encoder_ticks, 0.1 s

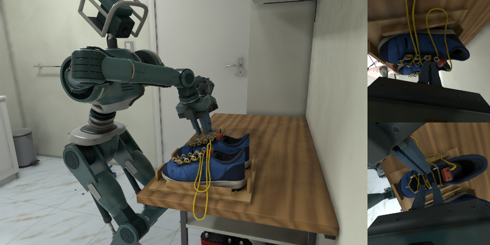R joints 106 44 -109 110 -85 58 -24, 470 -115 136, 20 31 -93, 98 -7 19, 18. L joints 67 25 -74 110 50 -63 -16, 473 -64 129, 42 -57 -71, 86 0 51, 4. Torso joints 312. Base. Camera 802 -1015 435, -39 88 -27, 92 40 -3
3253,2554,806,3301,1086,2703,1776,18,2806,2328,1209,3302,2622,1336,1866,4,312,0,0,2048

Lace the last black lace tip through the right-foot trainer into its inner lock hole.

3280,2519,787,3286,1107,2728,1803,18,2779,2359,1218,3311,2625,1409,1827,0,310,0,0,2048
